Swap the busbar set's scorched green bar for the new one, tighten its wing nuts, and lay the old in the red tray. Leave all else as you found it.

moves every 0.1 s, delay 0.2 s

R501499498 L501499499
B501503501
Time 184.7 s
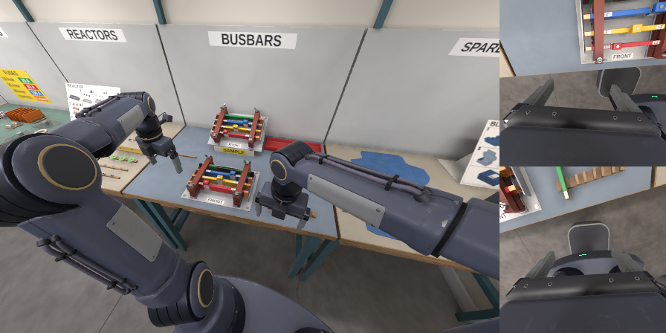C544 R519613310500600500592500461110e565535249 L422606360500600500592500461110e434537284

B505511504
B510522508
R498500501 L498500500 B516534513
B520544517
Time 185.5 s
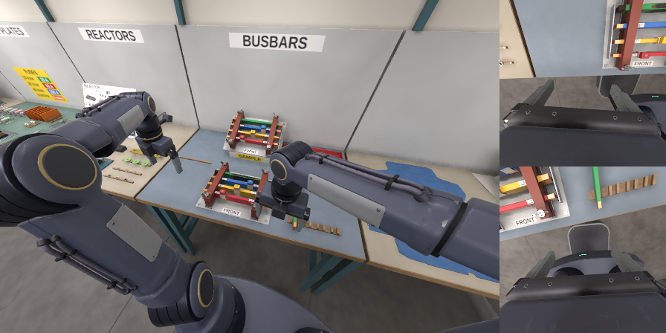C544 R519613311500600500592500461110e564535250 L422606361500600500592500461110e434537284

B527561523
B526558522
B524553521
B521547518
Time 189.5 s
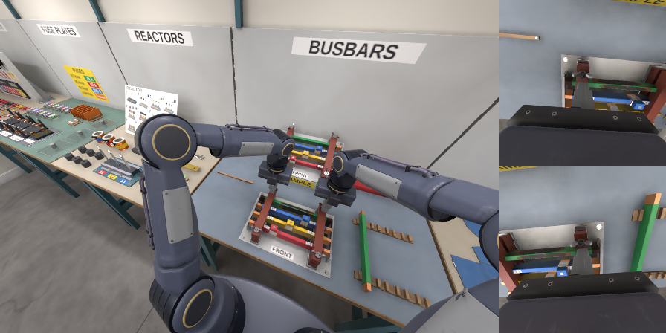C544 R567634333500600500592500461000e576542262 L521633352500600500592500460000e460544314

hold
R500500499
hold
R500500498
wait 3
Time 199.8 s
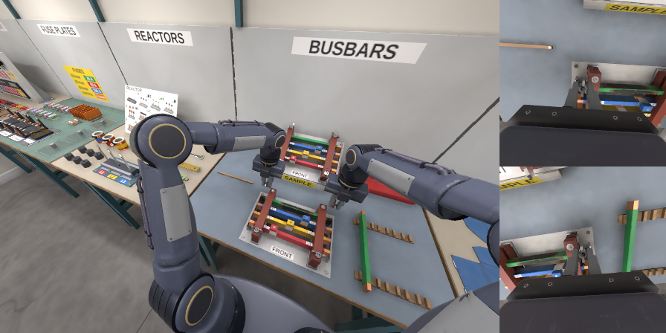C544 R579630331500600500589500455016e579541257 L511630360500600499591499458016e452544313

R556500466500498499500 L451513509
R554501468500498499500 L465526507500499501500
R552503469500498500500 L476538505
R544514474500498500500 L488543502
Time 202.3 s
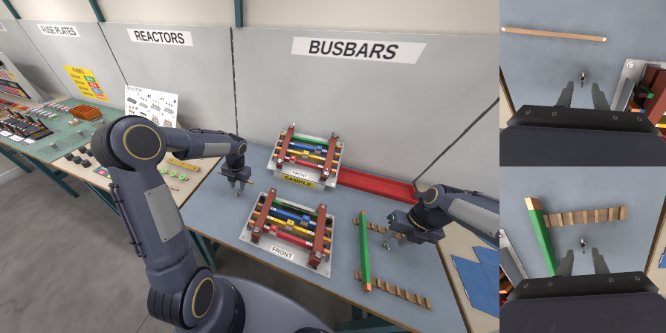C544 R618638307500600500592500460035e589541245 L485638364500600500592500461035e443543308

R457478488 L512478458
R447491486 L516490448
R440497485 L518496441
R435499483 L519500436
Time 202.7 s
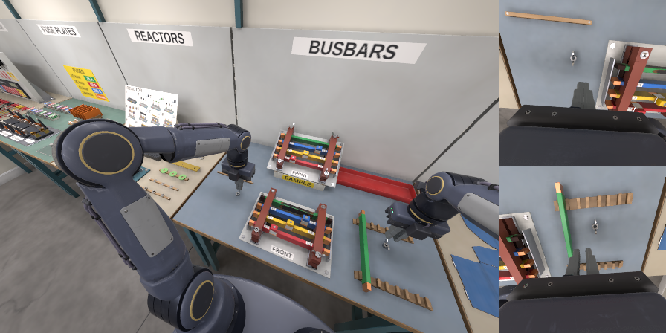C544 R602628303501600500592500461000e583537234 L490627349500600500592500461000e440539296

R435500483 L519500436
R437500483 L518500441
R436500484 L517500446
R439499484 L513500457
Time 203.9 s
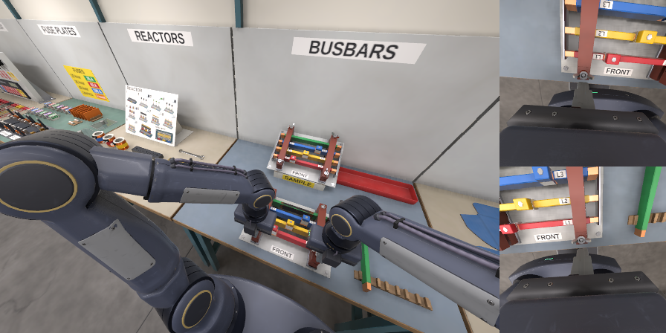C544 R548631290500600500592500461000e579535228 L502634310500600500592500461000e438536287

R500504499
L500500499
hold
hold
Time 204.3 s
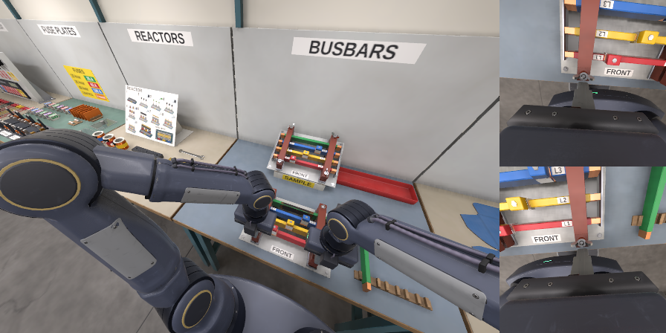C544 R548634290500600500592500461000e578535230 L502634310500600500592500461000e438536287

hold
R509499498 L508499498
R517499499 L516499498
R520500504 L520499504
R517500512 L517499512
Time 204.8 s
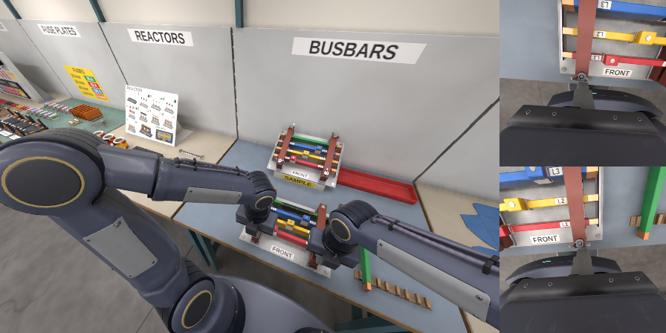C544 R552634290500600500592500461000e579536228 L506634309500600500592500461000e441536290

R509500522 L508499522
R500499529 L499499529
R481499524 L481500524
R466499512 L466500512
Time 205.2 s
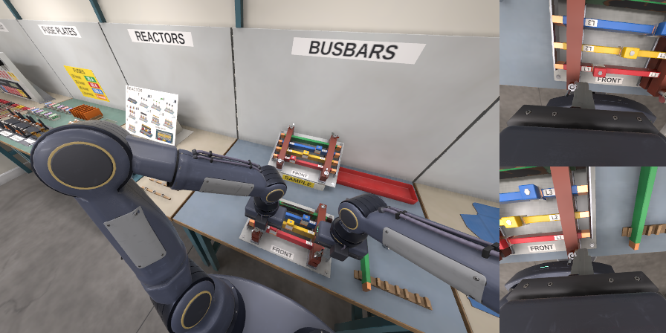C544 R556634298500600500592500461000e579536234 L509634317500600499592500461000e444537295

R465499490 L465499490
R476499471 L476499471
R500499463 L500499462
R520499467 L520499467
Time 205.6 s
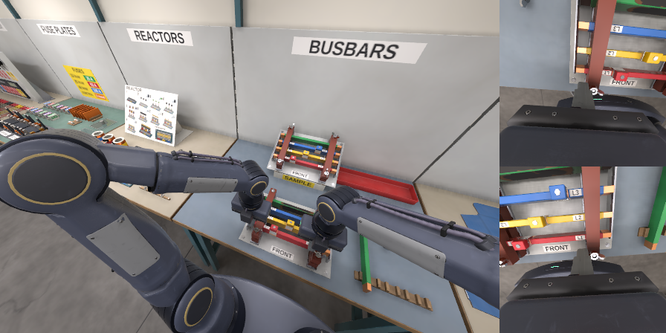C544 R544634295501600500592499461000e577535236 L498634315501600500592499461000e437537284

R535500487 L535499488
R536500508 L536499510e526503537
R521500529 L521500529
R502500538 L501500537
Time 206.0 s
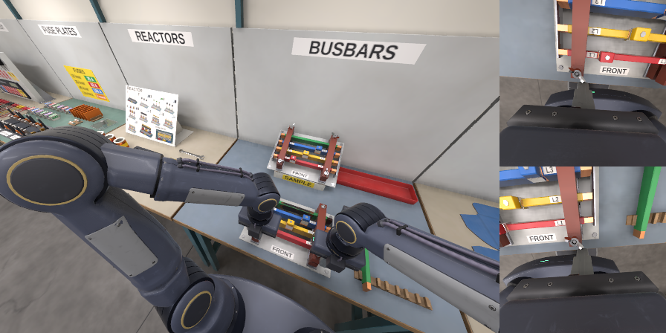C544 R555634290500600500592500461000e579536227 L509634310500600500592500460000e443537293

R480500530 L479500530
R464499513 L464499513
R464498489 L464499489
R475498471 L476499470
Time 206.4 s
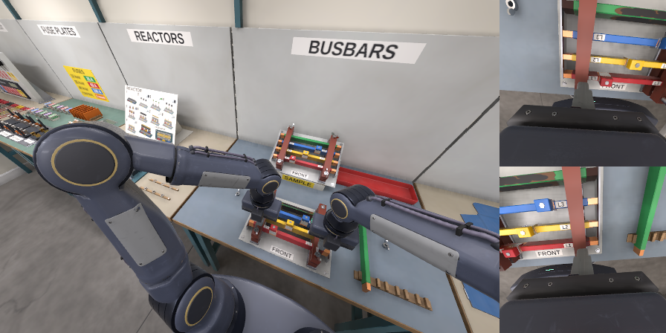C544 R549634301500600499592500461000e577536239 L503634320501600499592499461000e440537292

R499499463 L499499462
R518499466 L519499466
R534500486 L534499487
R537500507 L536499508
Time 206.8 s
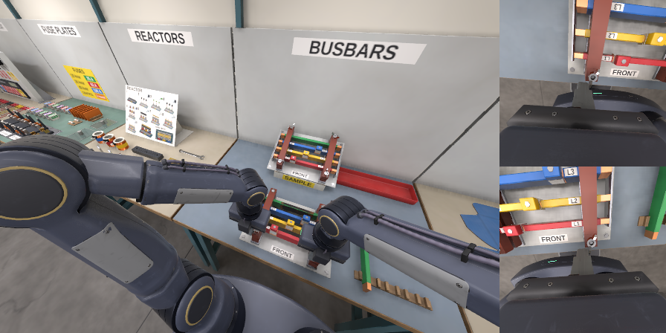C544 R547633289500600501592500461000e579535229 L501634309500600500592500461000e437537286

R524500527 L523500528
R504500536 L503500537
R481499530 L481499531
R465499515 L465499514
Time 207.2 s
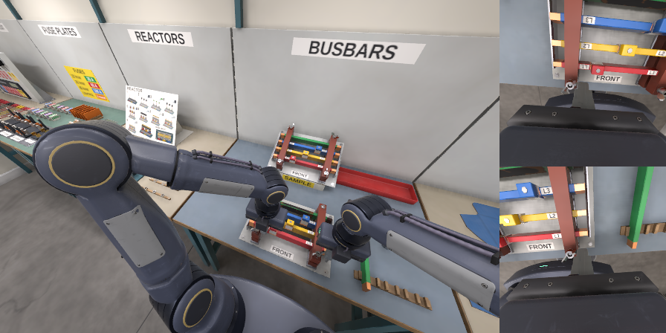C544 R556634297500600499592500461000e578536233 L510633317500600500592500461000e444538297

R463498492 L463499491
R474499472 L474499472
R497499462 L497499463
R517500466 L518499466
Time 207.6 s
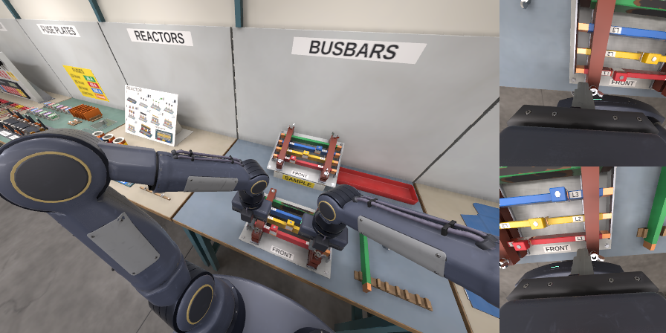C544 R544633296501600500592499461000e577535236 L498633315501600500592499461000e436537285

R533500485 L533500485
R538500505 L537500506
R524499526 L524500526
R506499537 L506499537
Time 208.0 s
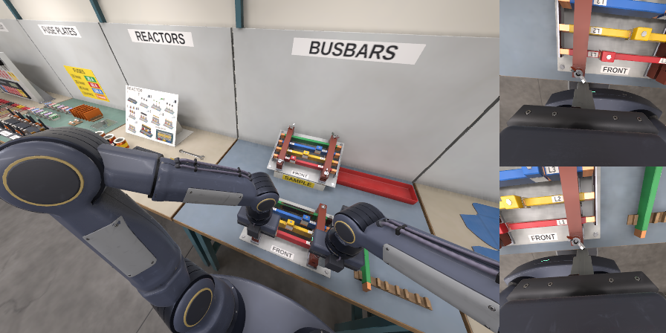C544 R554633290500600500592500461000e579536227 L508633309500600500592500460000e442537293

R482499532 L483499532
R466499516 L466499516
R463499492 L463499492
R472499472 L472499473
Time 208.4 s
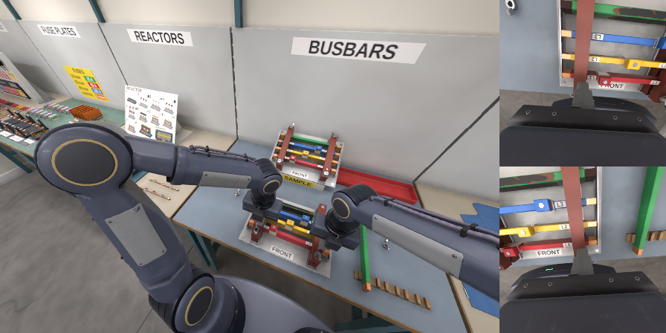C544 R550633301500600499592500461000e577535238 L504633320500600499592500461000e440537293

R496499463 L495499463
R516500465 L516499466
R533500483 L533499484
R538500502 L538500503
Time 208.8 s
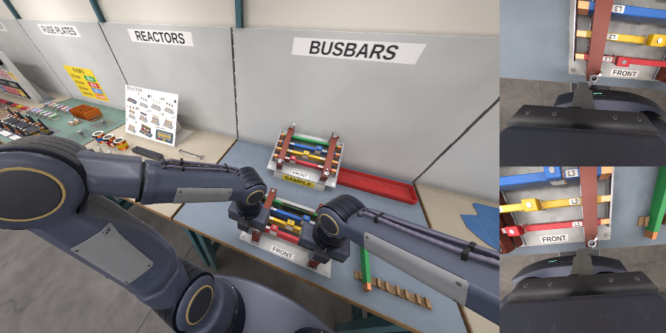C544 R547633290500600501592500461000e579535229 L501633309500600500592500461000e437537285

R525499522 L525500522
R507500530 L508499530
R495500520 L495499520
R493499506 L493499506
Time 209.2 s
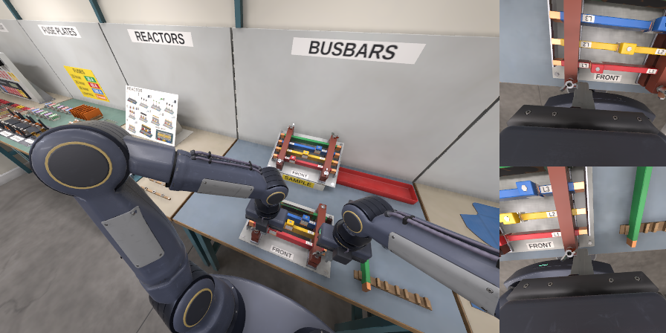C544 R556633295500600500592500461000e579535231 L510633315500600500592500461000e444538296

L495499497
hold
R499500499 L500500499
hold
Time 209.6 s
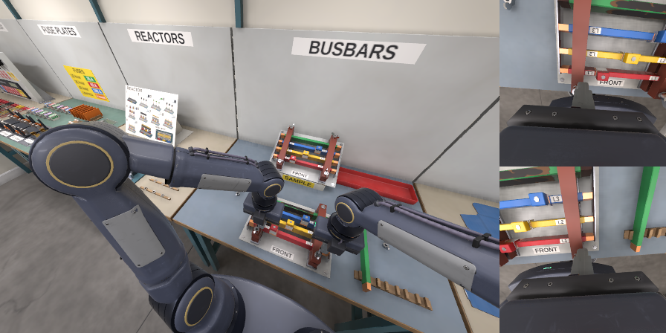C544 R555633297500600500592500461000e578535233 L509633317500600500592500461000e443538295

R499498499 L500498499
R500492499 L499492499
R498486498500501500500 L498486498500501500500
R491488494500505500500 L492488494500503500500
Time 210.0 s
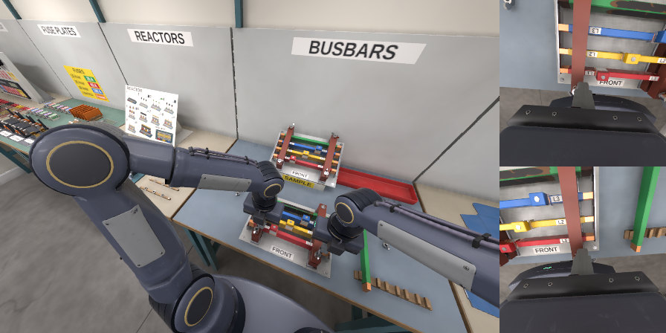C544 R555632297500600500592500461000e578535233 L509632317500600500592500461000e442537294

R485494490500509500526 L487494491500506500526
R487498492500508500500 L488498493500505500500
R494499496500504500532 L494499496500503500532
hold
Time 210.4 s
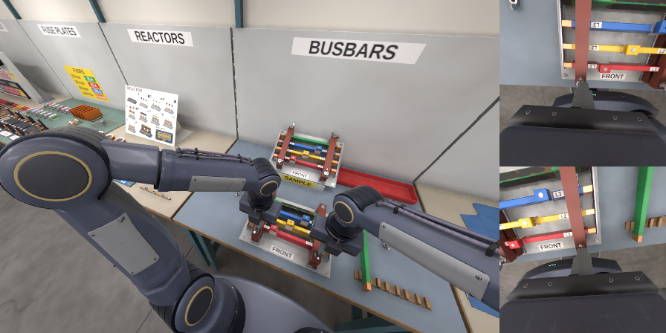C544 R551629295500600500588500453000e578535230 L505629315500600500589500455000e439537289

hold
hold
R499499499
hold
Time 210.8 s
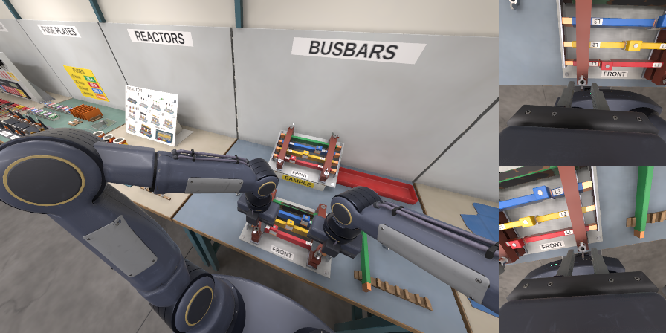C544 R550629294500600500588500452032e578535230 L505629314500600500589500454032e438537288

R499500499
R500505499 L499504499
R500510499 L499510499
R500515499 L500515500
R500517499 L500517500
R500512499 L500512499
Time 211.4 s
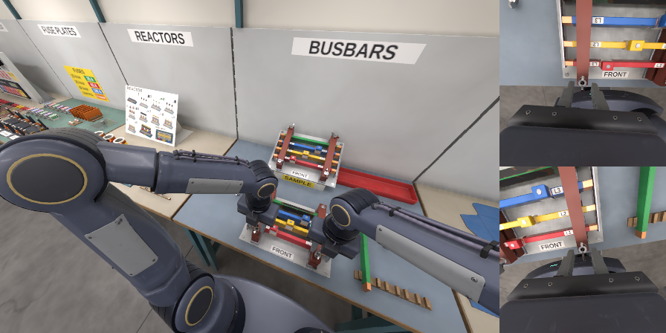C544 R550631294500600500588500452032e578535232 L504631314500600499589500454032e440537290

R500505499 L499505499
L500501499
hold
hold
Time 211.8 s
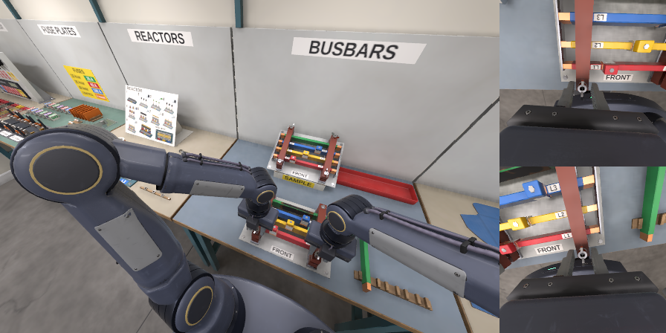C544 R550636294500600500588500452032e578535234 L504636314500600499589499454032e441537292

R499499499500500500468 L500499499500500500468
hold
hold
hold
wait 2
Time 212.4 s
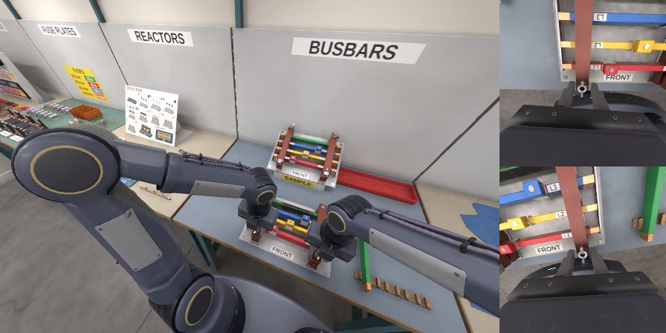C544 R550636294500600500588500452019e578535234 L505636314500600499589499454024e441537292

hold
hold
R500493499 L500492499
R501486499 L499486500
R505485499 L496485503
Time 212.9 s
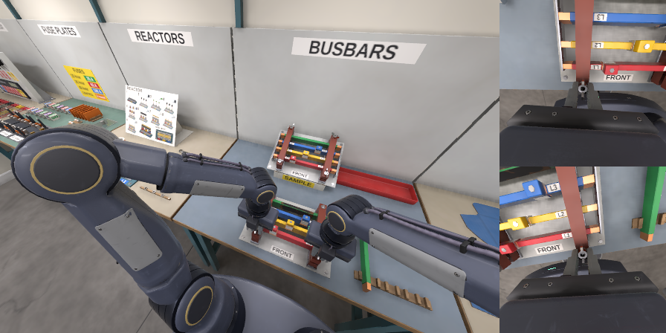C544 R550636294500600499588500452016e578535234 L504636314500600499589500454016e440537292

R512489498 L490490507500499500500
R525495497500499500500 L482495517
R537498496500498499500 L473498526500498501500
R551500496500497499500 L464499535501497501500
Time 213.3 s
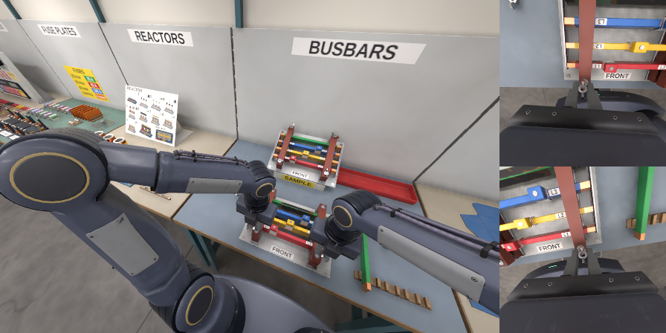C544 R554631294500600500588500452016e579536229 L502631317501600499589499455016e437537288

R559500495500497500500 L458500540501497500500
R565500495500497500500 L457504541501497500500
R565499495500497499500 L462510536
R564500495500497499500 L471523528500498501500
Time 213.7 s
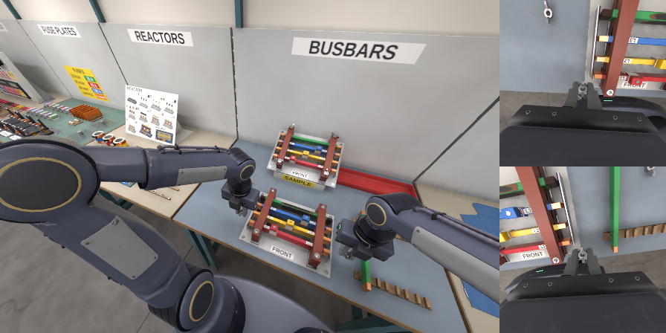C544 R575631293499600500590501456016e580536223 L487631332501600500591499458016e435537285

R563502495501497499500 L479535519
R555510496500497499500 L489542510
R543520496500498499500 L495540503
R527533497 L499532500e501508523
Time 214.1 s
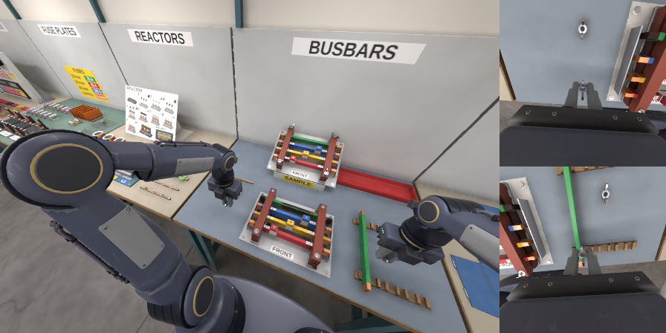C544 R601631291500600500591500459016e582537225 L476642342500600499592500461016e437539294

R516542498 L500522499
R506541499 L500512499
R502534499
R499523499
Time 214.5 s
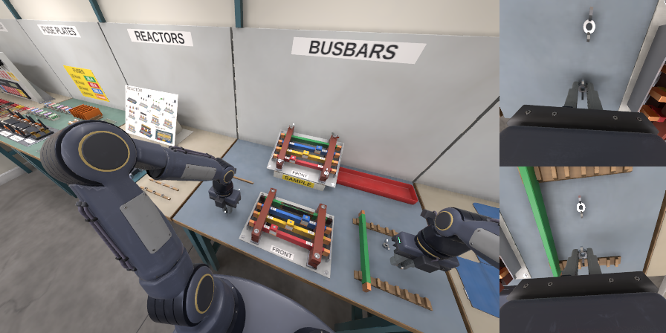C544 R612646290500600500592500461016e586538236 L475654343500600499592500460016e437541301

R499512499500499500519 L499499499500500500519
R499505500
hold
L500500499
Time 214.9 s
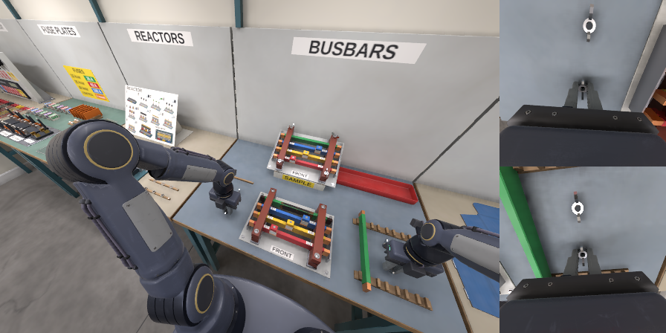C544 R612654290500600500592500461016e588540240 L475654343500600500592500460016e437541301

hold
hold
hold
hold
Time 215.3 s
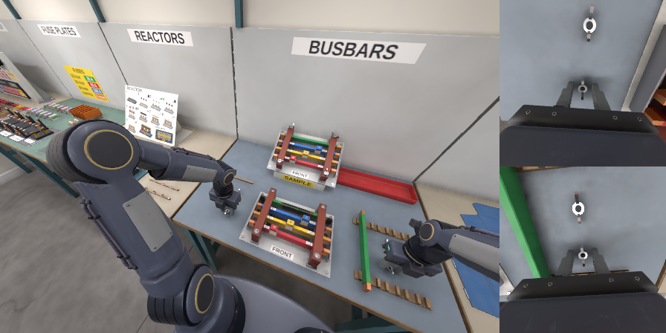C544 R612654290500600500592500461035e588540240 L475654343500600499592500460035e437541301

R500492499 L500492499
R500483499500500500507 L500483499500500500507
R499468499 L500468499
R496456500 L502456499
R489452504 L511451497
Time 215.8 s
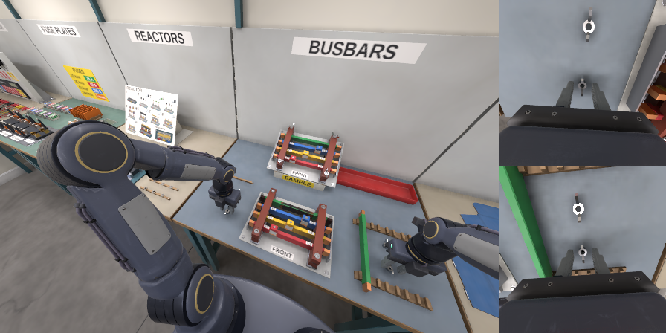C544 R612648290500600500592500461035e586538236 L475648343500600499592500461035e436540296

R480457509 L521456496
R468469516 L535470494
R457483521500501500500 L547484491
R448493526 L556493489
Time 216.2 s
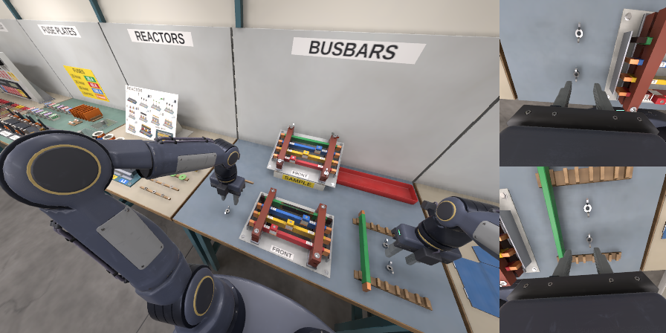C544 R604631294500600500592499461042e582537228 L484630342500600500592500461042e436538290

R443498528 L558498489
R440500529 L551502490
R441500527 L540504492
R446499525e488499529 L525508494
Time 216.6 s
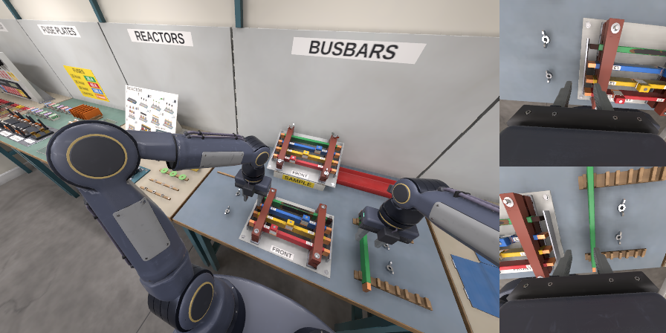C544 R582629305501600500592499461042e581536235 L506629337499600499592501460042e444540301

R453500522 L513511496
R465505517 L504509499
R475510511 L501505499
R487511505
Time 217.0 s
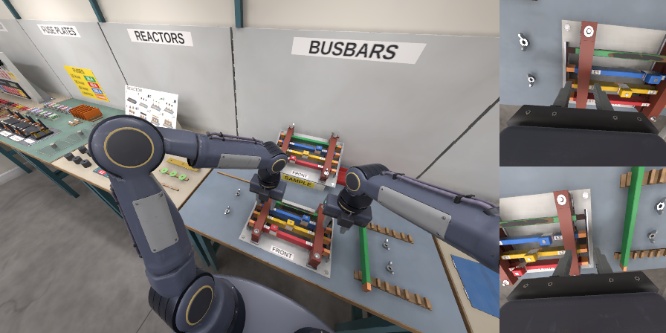C544 R563630314501600499592499461042e576536246 L513633336499600499592500461042e449541306

R496508501 L500500499
R500504500
hold
R500500499
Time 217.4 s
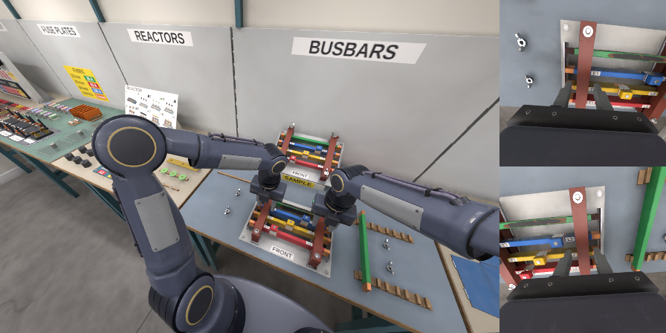C544 R559634316501600500592499461042e575537249 L514633336500600499592500460042e449541306

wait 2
R501503499 L499503499
R501507499 L499507498
R501514499 L499514498
R500518499 L500517499
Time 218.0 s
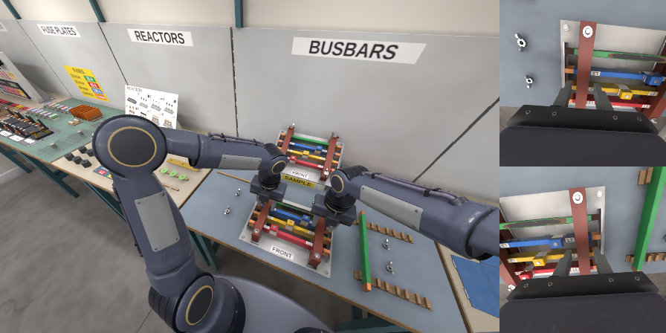C544 R560635316500600500592500461042e575537250 L513634336500600499592500460042e450541307

R499516499 L500516500
R499510499 L500511499
R499505499 L500505499
hold
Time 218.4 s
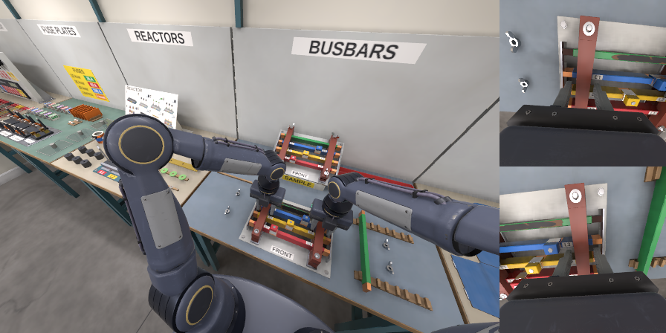C544 R560641316500600500592500461042e575538253 L513641336500600499592500460042e452543309

hold
R500499499500500500460 L499499499501500500460
R500499499500500500460 L499499499501500500460
R500499499500500500460 L500500499500500500460
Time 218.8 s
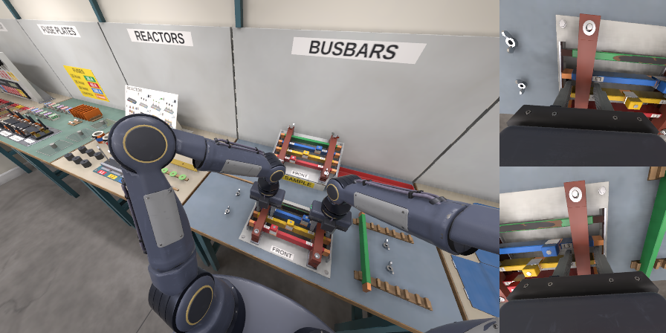C544 R559642316500600500592500461042e575538254 L513642336500600500592500460042e452543310

hold
L500499499500500500471
R500500499500500500474
hold
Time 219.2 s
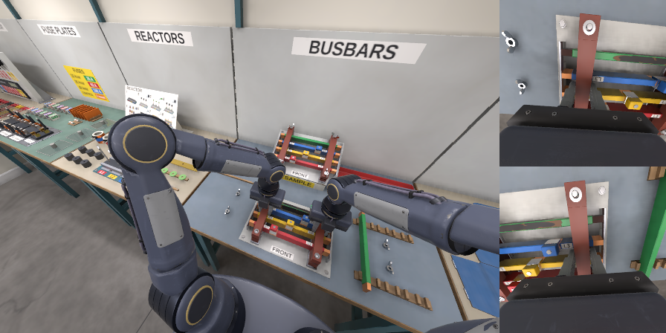C544 R560642316500600500592500461026e575538254 L513642336500600500592500460026e452543310

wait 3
R500497499 L500497500
R500494499 L500494500
R500488499 L500488499
R500483499 L500483499
R500478499 L500478499
